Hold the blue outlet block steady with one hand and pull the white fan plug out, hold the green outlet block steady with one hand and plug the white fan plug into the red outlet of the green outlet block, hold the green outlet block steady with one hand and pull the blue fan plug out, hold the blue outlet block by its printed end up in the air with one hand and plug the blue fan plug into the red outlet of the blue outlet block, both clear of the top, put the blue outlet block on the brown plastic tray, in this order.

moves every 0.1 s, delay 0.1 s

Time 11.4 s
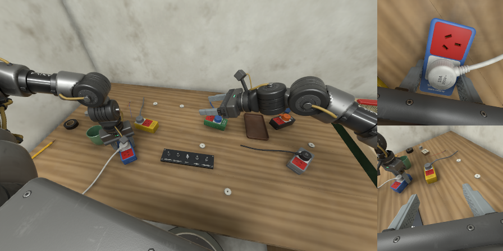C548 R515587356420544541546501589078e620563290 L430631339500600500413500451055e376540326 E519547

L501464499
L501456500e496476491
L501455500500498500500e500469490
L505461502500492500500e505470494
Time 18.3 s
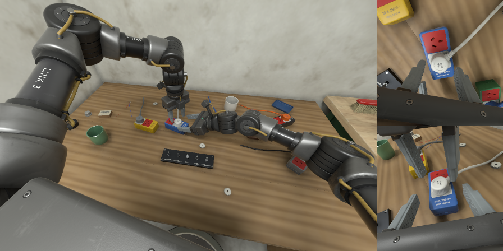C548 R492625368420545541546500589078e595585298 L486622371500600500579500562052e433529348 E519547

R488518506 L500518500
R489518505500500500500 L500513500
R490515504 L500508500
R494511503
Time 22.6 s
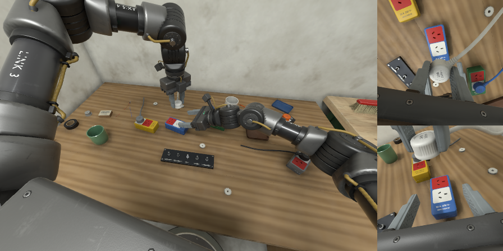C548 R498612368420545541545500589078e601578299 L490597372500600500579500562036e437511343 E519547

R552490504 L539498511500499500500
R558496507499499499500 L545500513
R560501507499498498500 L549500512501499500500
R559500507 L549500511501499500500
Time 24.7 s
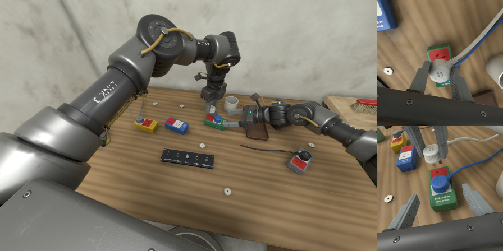C548 R544622373421549537543500590078e620574288 L526616381500600500577500564036e481532340 E519547

R491513504 L499513500
R489517505500499499500 L500511500500499500500
R488518505 L500507500
R489517505 L500503500
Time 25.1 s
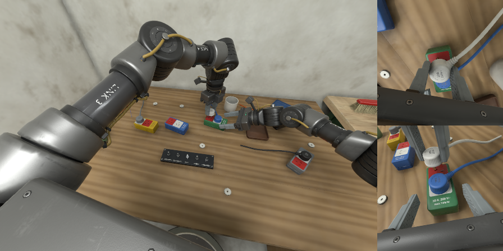C548 R540628375421549536542500591078e615577290 L526620381500600500576500565036e481535340 E519547

R490515505
R492511503
R496507502
hold
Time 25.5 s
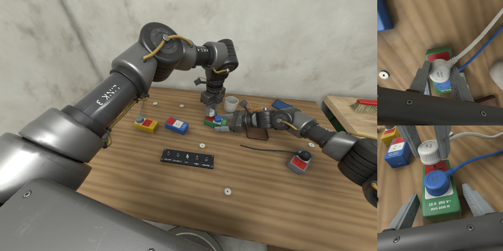C548 R537633376421549536542500591078e611580292 L526620381500600500576500565036e481535340 E519547

hold
hold
R499500500500500500460
R499500500500500500460
R500500500500500500460
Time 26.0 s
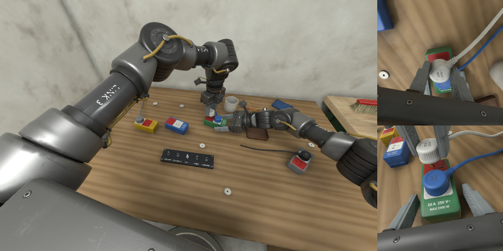C548 R536633376421549536542500591068e611580292 L526620381500600500576500565036e481535340 E519547

R500500500500500500460
R500500500500500500460
R500500499500500500490
R500500499500500500490 L500501500
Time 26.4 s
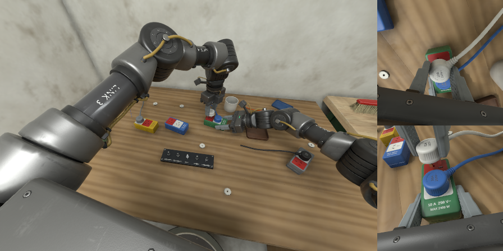C548 R536633377421549536542500591054e611580292 L526620381500600500576500565036e481535340 E519547

R500502500500500500490 L500503500
R500503500 L500504499
R500504500 L499505499
L499507500
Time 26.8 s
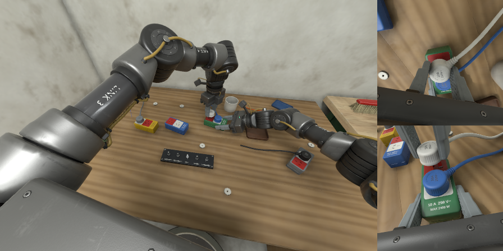C548 R537633377421549537542500591054e611580293 L526622381500600500576500565036e481536341 E519547

R500505500 L500508501
L500507501
L500506500
L500505500
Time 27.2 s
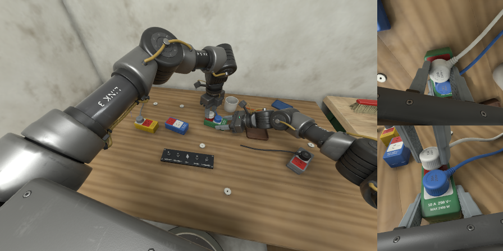C548 R537633377421549536542500591054e611580293 L526624382500600500576500565036e481537341 E519547

hold
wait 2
L500506500
L500509500
L500513500
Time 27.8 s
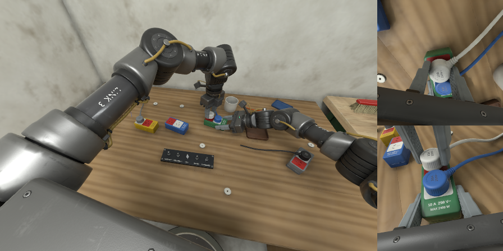C548 R537633377421549536542500591054e611580293 L526625382500600500576500565036e481538342 E519547

L500516500
L500517500
L500517500
hold
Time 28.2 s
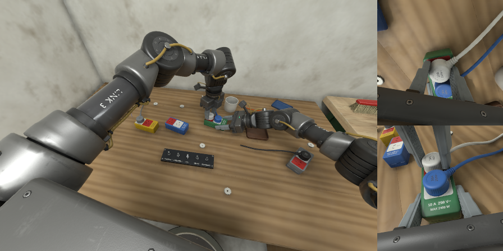C548 R537633377421549537542500591054e611580293 L526627382501600500576499565036e481540342 E519547

hold
L500508500
L500504500
L500500500
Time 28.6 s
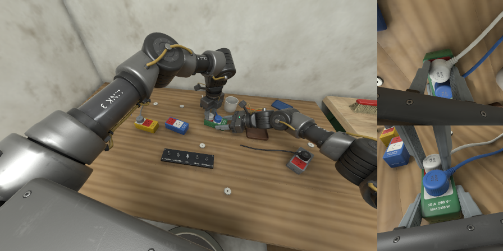C548 R537633377421549537542500591054e611580293 L526627382500600500576500565036e481540342 E519547

L500497500
L500496500
hold
hold
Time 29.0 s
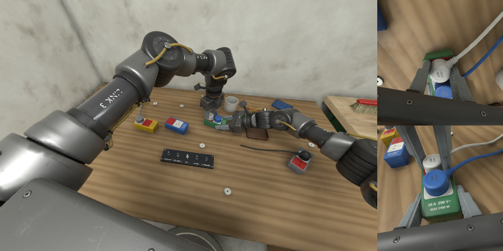C548 R536633377420548537542500591054e611581292 L526627381500600500576500565036e481539341 E519547

hold
L500497500500500499510
L500498500500500499507
hold
hold
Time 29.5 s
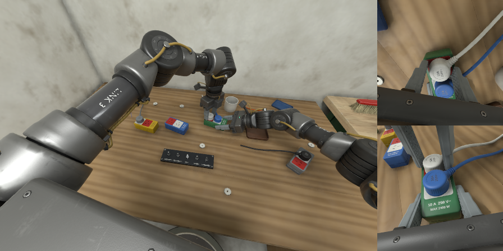C548 R537633377421549536542500591054e611580293 L526626382500600500576499565043e481539342 E519547

R500504500 L500498500
R500502500 L500492500
R500501500 L501486500
R500500500 L504485499
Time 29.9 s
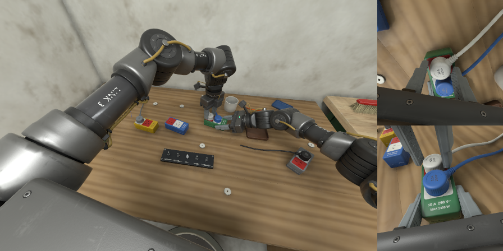C548 R537633377421549536542500591054e611580292 L526623381501600500576499565043e480537341 E519547

L510488495
L519494490500501501500
L522498489500502501500
L519500491
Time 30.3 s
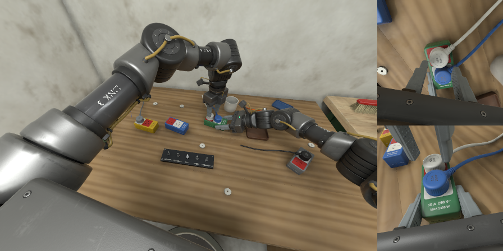C548 R537633377421549536542500591054e611580292 L532620379500600500577500564043e486536338 E519547

L512503494
L505506497
L501511499
L500514501
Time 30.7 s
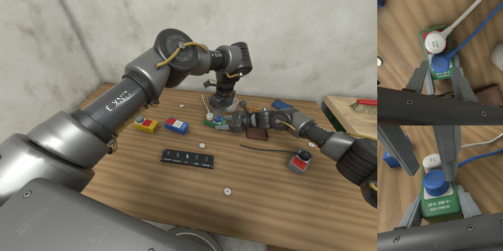C548 R536633377421549536542500591054e611580292 L536621376500600500577500563043e489538336 E519547

L500514501
L500511500
L500507499
hold
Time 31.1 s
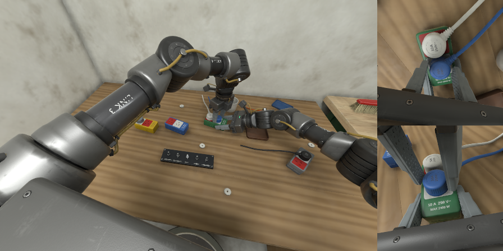C548 R536633377421549536542500591054e611580292 L536627376500600500577500563043e490541336 E519547

hold
hold
L499500500500500500460
L499500500500500500460
L500500500500500500460
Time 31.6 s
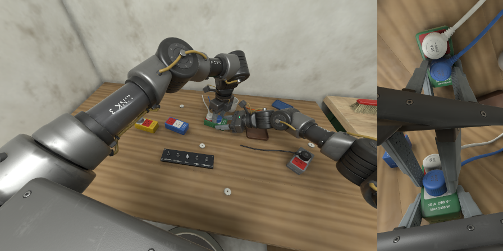C548 R536633377421549536542500591054e611580292 L536627377500600500577500563036e489541337 E519547

L500500500500500500490
R500501500 L500500500500500500490
R500504500 L500500500500500500490
R500507500 L500498500
R500510500 L500496500
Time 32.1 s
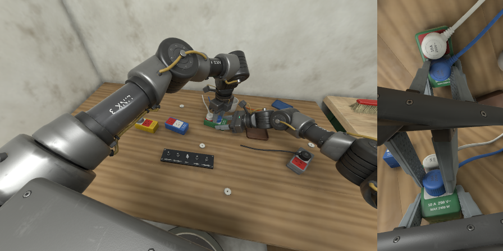C548 R536633377421549536542500591054e611580293 L536627377500600500577500563036e490541337 E519547

R500512500 L500493500
L500488501
L500482501
L501477500
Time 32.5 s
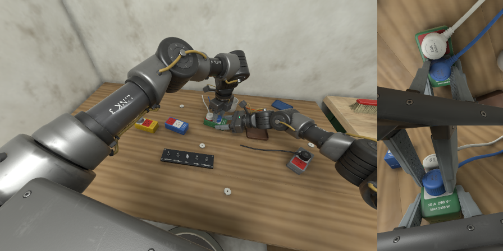C548 R536633377420547537541499591054e611581292 L536626377499600500577500564036e490540336 E519547

R502512498 L501472499
R502508498 L501474499
R501505498 L500483501
R501501499 L501490502
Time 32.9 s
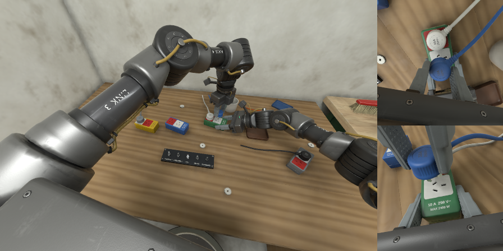C548 R536633377421549537542500591054e611580293 L536615377500600500577500563036e490534336 E519547

R501500499 L500495501
L500498500
hold
hold
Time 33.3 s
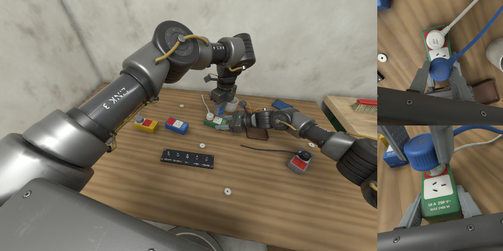C548 R536633376421549537542500591054e611580292 L536614377500600500577500563036e490533335 E519547

hold
R500500500500500500523
hold
hold
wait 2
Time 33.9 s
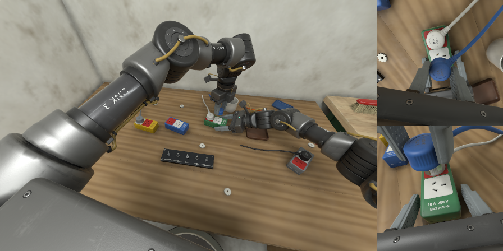C548 R537633377421549537542500591077e611580292 L536614377500600500577500563036e490533335 E519547

hold
R500497499 L500498500
R502492499 L500492500
R505484498 L500483500
R510471495 L500470499
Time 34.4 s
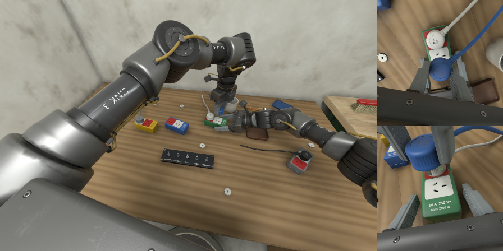C548 R537630376421549537542500591077e613578291 L536611377500600500577500563036e490531334 E519547

R512460492 L499462499500501500500
R508455491 L497463499500502500500
R497460491500500500500 L493471501500504500500e495478495
R480472492500501501500 L486482505500508500500
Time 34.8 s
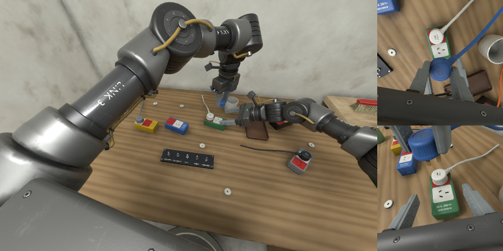C548 R540615374421549537542500591077e620570289 L535598377500600500579500562036e490523332 E519547

R463484491 L479488507500512500500
R449494491500501502500 L475492507500515500500
R443497492501501502500 L474491508500516500500
R440500491 L473491508500517500500
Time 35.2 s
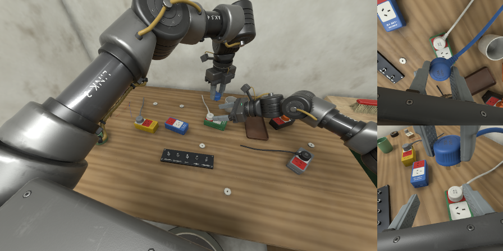C548 R525610370421548538544500590077e615572292 L527593379500600500588500547036e480516334 E519547

R443500492501501501500 L474491507500516500500
R447506493501501501500 L476491507500515500500
R455512494501501502500 L479493506500512500500
R469519496 L486495504500509500500
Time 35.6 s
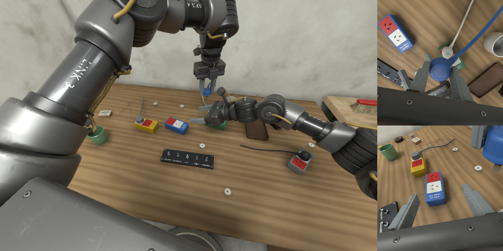C548 R502611367421546540544500590077e603577298 L517590382500600500597500526036e472511336 E519547

R483522497 L493497502500505500500
R493518498 L498498501
R499512499
R500505500
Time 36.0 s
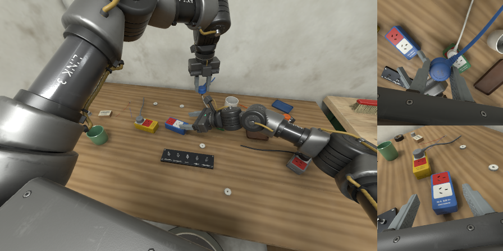C548 R495619366420545540545500589077e599582298 L514589383500600500598500520036e470510336 E519547

hold
hold
hold
R499502500
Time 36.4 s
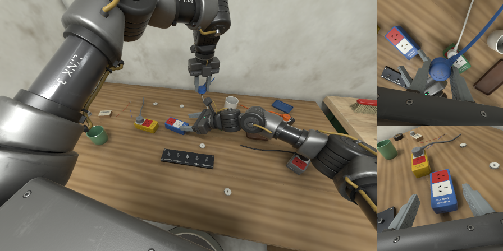C548 R495619366420545540545500589077e599582298 L514589383500600500598500520036e470510336 E519547

R497504501
R494509503
R492513504
R490517505
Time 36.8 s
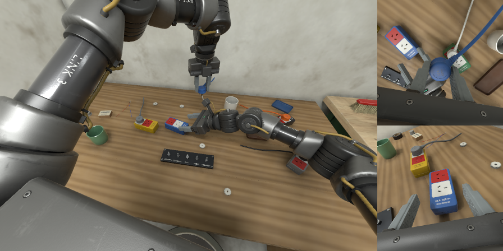C548 R493623367420545540545500589077e596584299 L514589383500600500598500520036e470510336 E519547

R489518506
R489517506
R490515505
R493511503
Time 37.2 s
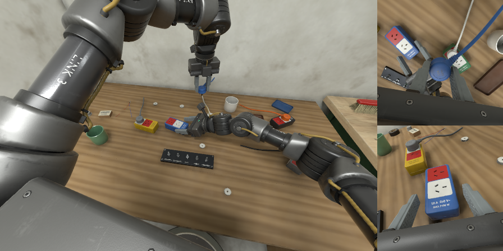C548 R488630370420545540545500589077e590588299 L514589383500600500598500520036e470510336 E519547

R496507502
R498503501
hold
hold
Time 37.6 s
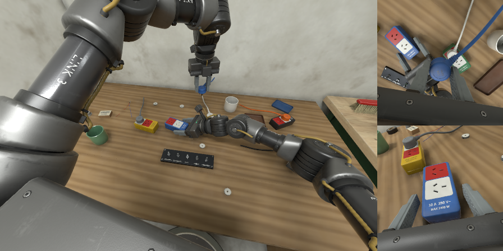C548 R487632370420545540545500589077e588589300 L514589383500600500598500520036e470510336 E519547

hold
R501500500500501500460
R501500500500501500460
R500500499500500500460
R500500499500500500460
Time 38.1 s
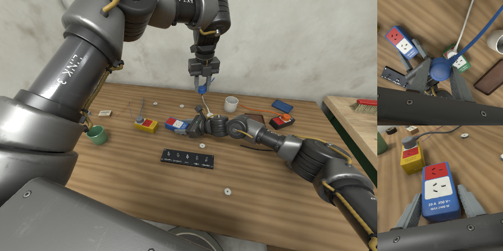C548 R488632370421545541546500589055e588589299 L514589383500600500598500520036e470510336 E519547

R500500500500500500490
R500500500500500500490
R500497500500500500490
R500493500
R502483500500501500500 L499500499500501500500
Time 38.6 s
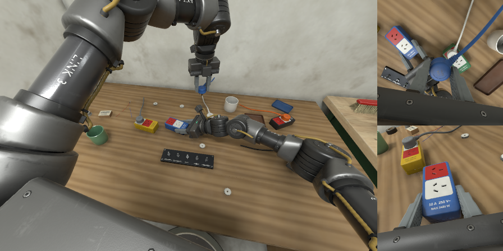C548 R488631370421545541546500589054e588588299 L514589383500600500598500520036e470510336 E519547

R505473500500504499500 L497500499
R512465501500509499500 L493501498500501500500
R519464501500514499500 L489503497500502500500
R526467502500518500500 L486505496500503500500
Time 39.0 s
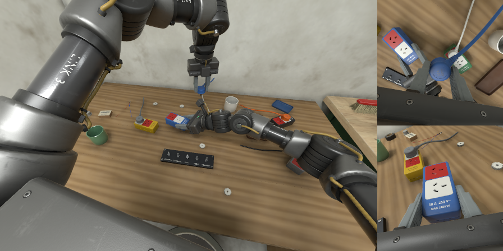C548 R491620370425546547553500585054e594583300 L512590383500600500598500519036e466510337 E519547

R530471502500521500500 L484505496500503500500
R530475502500521501500 L484505496500503500500
R527479501501520501500 L486505496
R522484501501516501500 L489504497500502500500
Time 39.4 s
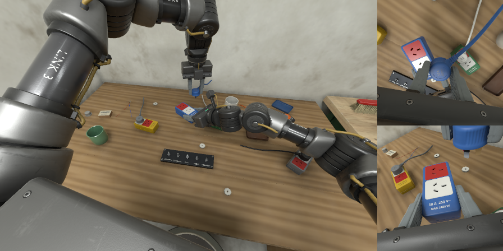C548 R504608371444546569578500563054e602580297 L505592381500600500599500514036e459509339 E519547

R515488501501511500500 L492502498
R509494501500506500500e503493501 L495501499
hold
hold
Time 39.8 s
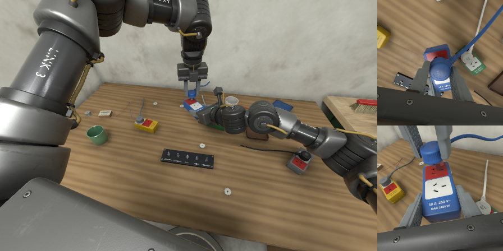C548 R509604371451545575584500555054e604578297 L502593381500600500599500513036e456508339 E519547

hold
hold
L500502500
L500505500
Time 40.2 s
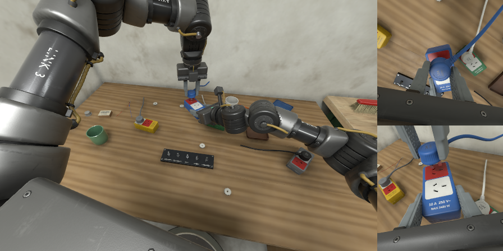C548 R509605371451545575584500555054e604578297 L502593381500600500599500513036e456509339 E519547

R500499500 L500506499
L500506499
L500506499
R500499499501500500500 L500507500
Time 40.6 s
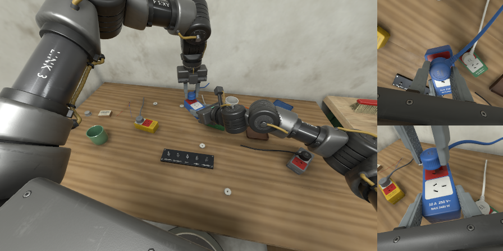C548 R509605371451546575584500555054e604577297 L502596381500600500599500513036e456510340 E519547

R500498500 L501508500
R499496500502500501500 L500508500e500510505
R499494500 L500506500
hold
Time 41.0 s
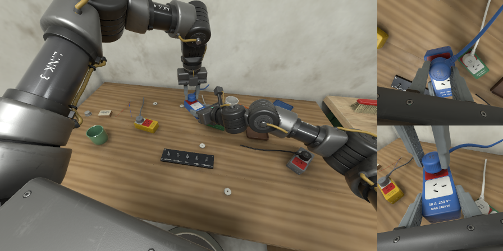C548 R509604372452546575584499554054e603577298 L502598381500600500599500513036e455512341 E519547

R500496499 L500502499
R500499499501500501500 L500500499
hold
hold
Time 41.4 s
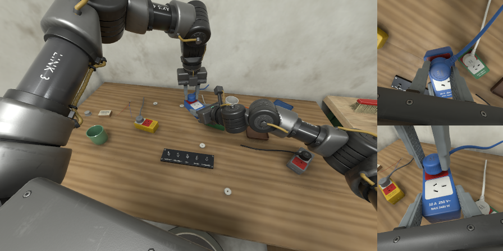C548 R509604372452545575584500554054e603577298 L502597381500600500599500513036e455512341 E519547

hold
R500500499 L500501500499500500540
L500500499499500500540
L500500499500500501540
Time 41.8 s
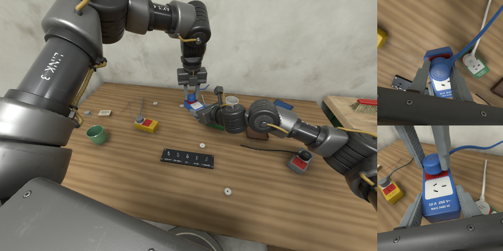C548 R509604371452545575584500554054e603577297 L502598381500600499599500513048e455513341 E519547

L500500500501500500540
L501500500500500500536
hold
hold
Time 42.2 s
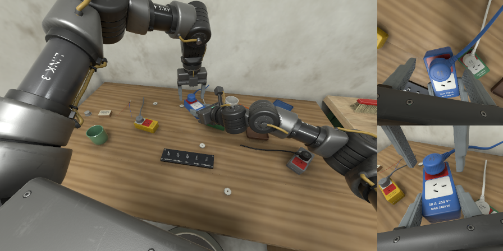C548 R509604371452545575584500554054e604578297 L503598381500600499599501513092e456513341 E519547

hold
L499498500501500499500
L499496500501500496500
R499497500500500501500 L497493500501500490500
R499496500500500502500 L494490499502500481500
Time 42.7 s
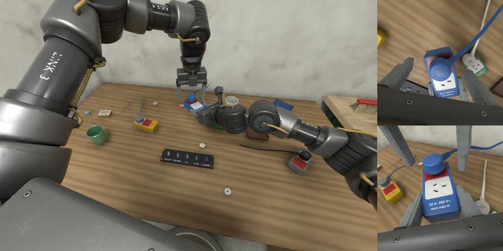C548 R509604371451545575584500554054e603578297 L502597381503600500599497513092e450512342 E519547

R499494500500500503500 L491489499503500472500
R498494499500500504500 L489490499504500464500
R498493500500500505500 L488493499505500459500
R499493500499500505500 L489496499505500458500
